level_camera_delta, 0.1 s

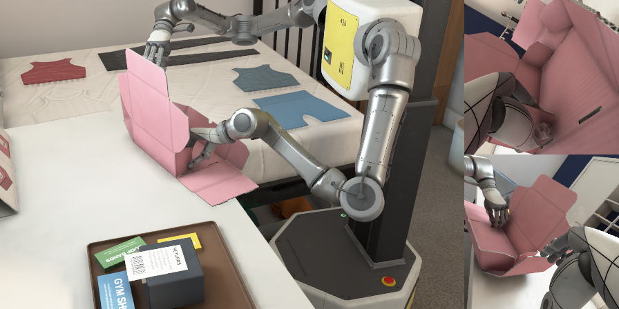R -231 658 1633, -7 92 -39, -17 -40 -90, 100, tips 9 -7 134, 25 110 135, 6 109 136, -11 110 132. L -113 780 1261, -45 88 -16, 73 26 -64, 0, tips 18 -49 132, 20 -61 136, 6 -60 136, -11 -61 131. Base. Camera 1578, 0 51 86, 100 -1 0

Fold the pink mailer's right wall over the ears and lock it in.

R493536503493506498504t500497500i500502500m500503499r500503499 L498514499501499499500t503475487i501520491m500512494r500504498 B500500500
